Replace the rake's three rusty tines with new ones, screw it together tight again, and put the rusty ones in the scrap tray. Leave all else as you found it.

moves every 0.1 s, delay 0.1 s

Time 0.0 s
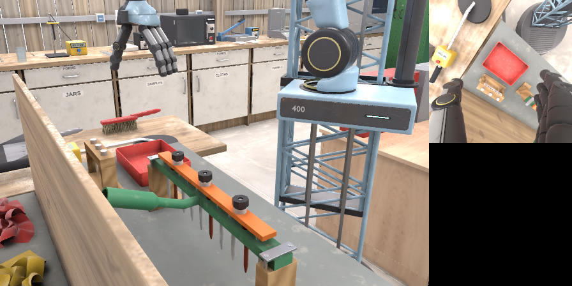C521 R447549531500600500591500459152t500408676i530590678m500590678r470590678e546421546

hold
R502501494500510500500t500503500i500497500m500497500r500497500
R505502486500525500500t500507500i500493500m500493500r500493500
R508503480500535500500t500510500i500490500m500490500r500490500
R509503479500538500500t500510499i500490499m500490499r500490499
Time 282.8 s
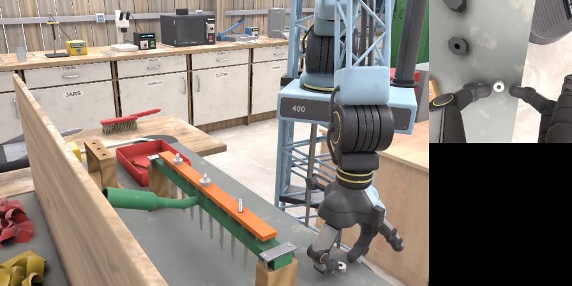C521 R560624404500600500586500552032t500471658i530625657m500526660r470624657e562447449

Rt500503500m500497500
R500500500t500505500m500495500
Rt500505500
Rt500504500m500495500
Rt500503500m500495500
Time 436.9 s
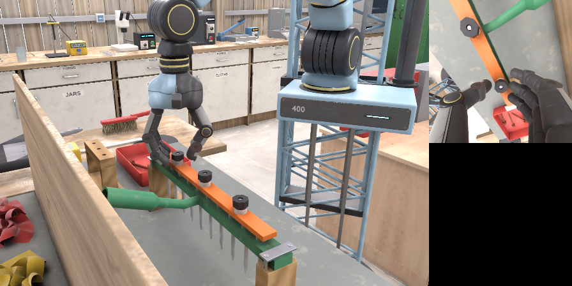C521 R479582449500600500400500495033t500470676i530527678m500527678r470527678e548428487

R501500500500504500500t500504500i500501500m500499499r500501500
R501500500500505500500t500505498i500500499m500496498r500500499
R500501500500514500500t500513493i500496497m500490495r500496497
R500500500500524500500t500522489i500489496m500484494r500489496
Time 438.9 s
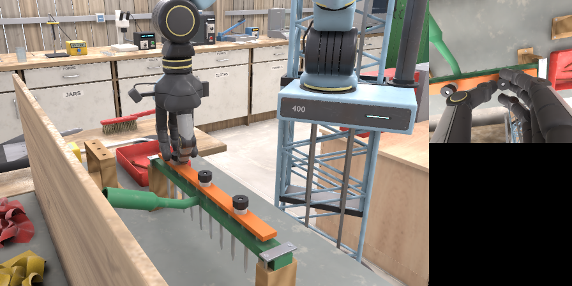C521 R481583448500600501468499595018t500483674i530506673m500525679r470506673e556430476

Rt500519492i500498500m500473491
R500500500500500500500
hold
hold
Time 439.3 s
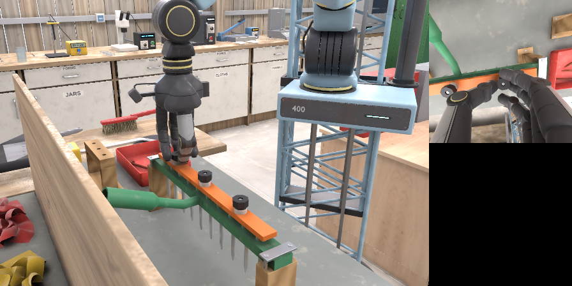C521 R481583448500600501469499595018t500484674i530506674m500525680r470505673e557430476

Rt500519492i500497499m500472490r500499500
R500500500500500500500
hold
hold
Rt500520491i500496498m500471489r500499499
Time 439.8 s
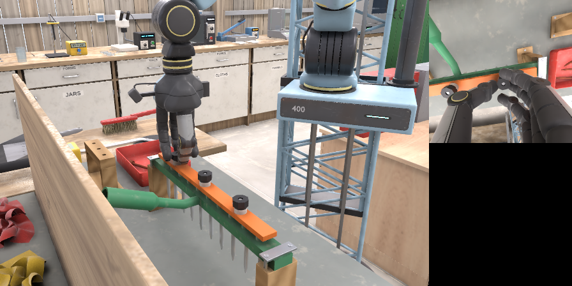C521 R481583448500600502469498595018t500484675i530506674m500525680r470504673e557431476

Rt500516494i500497499m500476492r500499500
Rt500506498i500499500m500491498
Rt500499500i500501500m500500501r500501500
Rm500501500
Rt500499499r500502500
Ri500501500m500500499r500502500
Rt500498499i500503500m500502499r500504500
Rt500493500i500512502m500504499r500511502
Rt500487501i500522503m500507498r500518504
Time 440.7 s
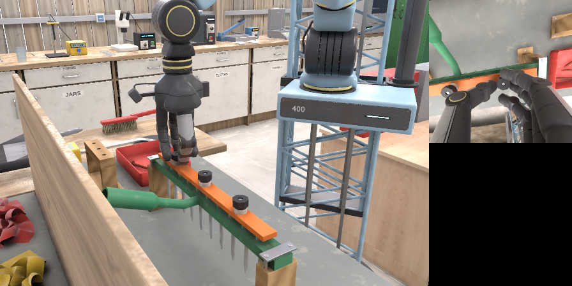C521 R481583448500600502469498595025t500481674i530507674m500529680r470508673e557431476

Rt500486502i500528504m500508499r500520504
Rt500487501i500521502m500508499r500519503
Rt500488500i500513501m500508499r500516501
Rt500490501i500507501m500507500r500513501
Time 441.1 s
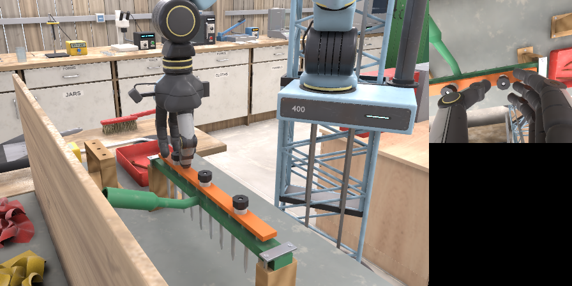C521 R481583448500600502469498595048t500466676i530535677m500537678r470530678e557431476

Rt500493500m500504500
Ri500502500m500501500r500504500
Rm500499500
R500499500
R497491500499497501500
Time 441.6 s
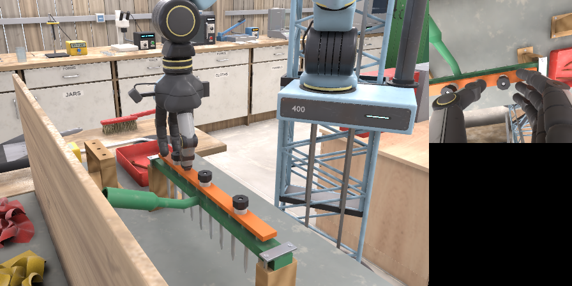C521 R481583448500600502469498595061t500458676i530540678m500542678r470540678e557431476

R495481500m500499500
R496470501499498500500
R499462501
R507456505
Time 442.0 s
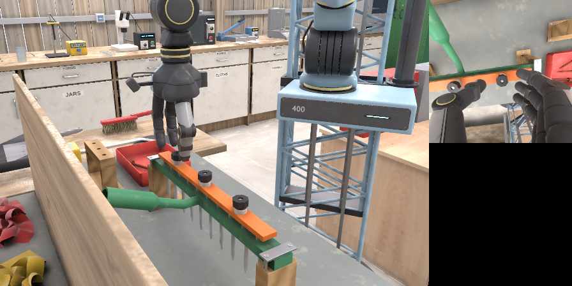C521 R480576448499600500466499594060t500457676i530540678m500541678r470540678e559428481

R515455510
R523460514
R526466516
R523475514
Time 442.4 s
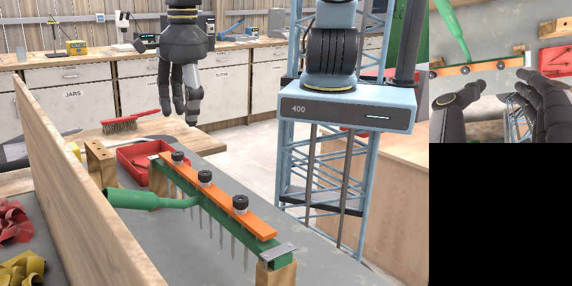C521 R485558452499600500466500594060t500457676i530540678m500541678r470540678e568420497

R516484510
R508493504
R503498501
hold
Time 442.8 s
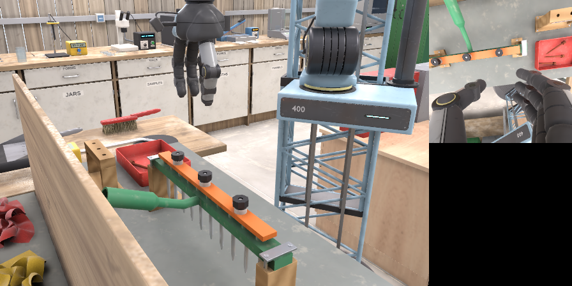C521 R492550456499600500466500594060t500457676i530540678m500541678r470540678e572417511

R500500500500500500500
hold
hold
hold
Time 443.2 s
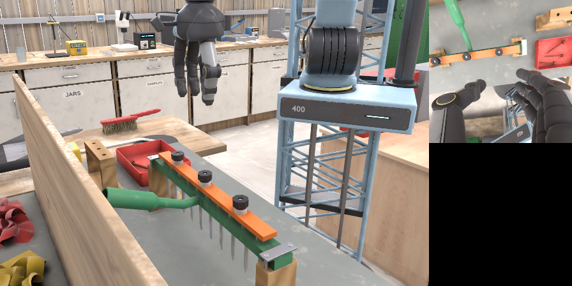C521 R492550456499600500466500594060t500457676i530540678m500541678r470540678e572417511

hold
hold
hold
